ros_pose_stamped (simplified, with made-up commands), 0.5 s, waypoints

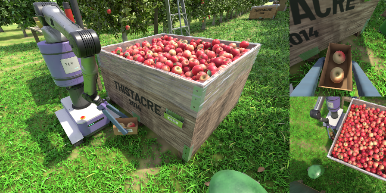R 540 168 187, 37 42 -83, 74 -67 -1, 128. Camera 1315 -258 1048, -64 54 -55, 67 74 -5
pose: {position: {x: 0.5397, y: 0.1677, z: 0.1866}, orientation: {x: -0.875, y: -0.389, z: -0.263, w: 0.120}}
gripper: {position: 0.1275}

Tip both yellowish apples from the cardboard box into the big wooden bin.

pose: {position: {x: 0.5445, y: 0.1677, z: 0.1972}, orientation: {x: -0.874, y: -0.389, z: -0.265, w: 0.122}}
gripper: {position: 0.1260}
